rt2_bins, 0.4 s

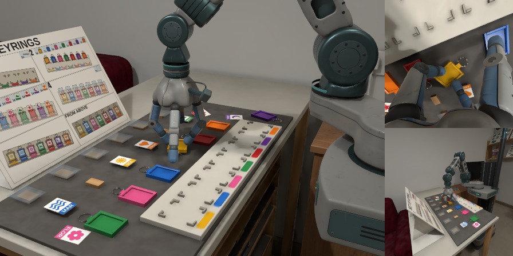R 522 -11 878, 0 0 -100, 91 41 0, 26, tips 0 -23 156, 112 0 148, 0 22 156, -112 0 148. Camera 106 743 1276, 41 -82 -39, -89 -45 0

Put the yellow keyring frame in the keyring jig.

0 112 155 158 128 128 115 237 128 130 126 123 128 130 128 124 126 133 128 130
